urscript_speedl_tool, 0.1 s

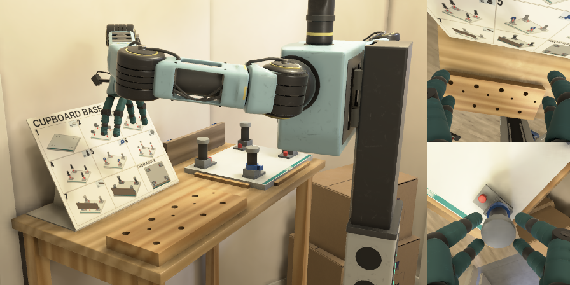R 274 427 1719, 0 100 0, -11 0 99, 38, tips 19 -27 131, 19 27 131, -19 27 131, -19 -27 131. L -227 304 1252, 0 100 0, 40 0 92, 112, tips 19 66 131, 19 -66 131, -19 -66 131, -19 66 131. Base. Camera 512, 0 27 96, 100 0 0

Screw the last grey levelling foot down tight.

speedl(in_tool([0.000, 0.004, -0.002, 0.00, 0.01, 0.06]), a=5) # right
rq_move(189) # right
set_thumb([0.000, 0.000, 0.000]) # right
set_index([0.000, 0.000, 0.000]) # right
set_middle([0.000, 0.000, 0.000]) # right
set_ring([0.000, 0.000, 0.000]) # right
speedl(in_tool([0.000, 0.000, 0.000, 0.00, 0.00, 0.00]), a=5) # left
rq_move(0) # left
set_thumb([0.000, 0.000, 0.000]) # left
set_index([0.000, 0.000, 0.000]) # left
set_middle([0.000, 0.000, 0.000]) # left
set_ring([0.000, 0.000, 0.000]) # left
set_base([0.000, 0.000, 0.00])
